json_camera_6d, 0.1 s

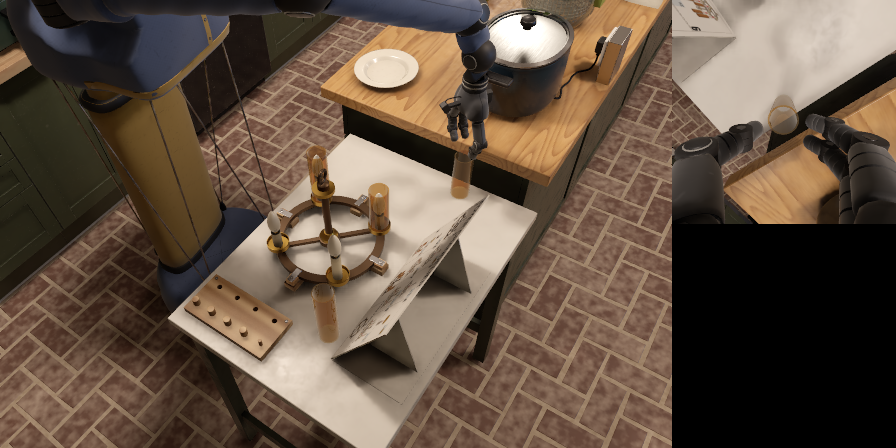R 336 -210 1542, 6 64 77, -29 -72 63, 54, tips 0 -39 177, 15 38 178, -15 38 178. Base. Camera 1255, -7 -64 -77
{"arm": {"position": [0.336, -0.210, 1.542], "rotation": [-0.954, 0.262, -0.143, -0.292, -0.721, 0.628], "gripper": 0.054, "thumb": [0.000, -0.039, 0.177], "index": [0.015, 0.038, 0.178], "middle": [-0.015, 0.038, 0.178]}, "base": [0.000, 0.000, 0.000]}

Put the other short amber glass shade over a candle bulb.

{"arm": {"position": [0.338, -0.203, 1.549], "rotation": [-0.953, 0.270, -0.138, -0.294, -0.716, 0.633], "gripper": 0.055, "thumb": [0.000, -0.039, 0.177], "index": [0.015, 0.037, 0.178], "middle": [-0.015, 0.038, 0.178]}, "base": [0.000, 0.000, 0.000]}
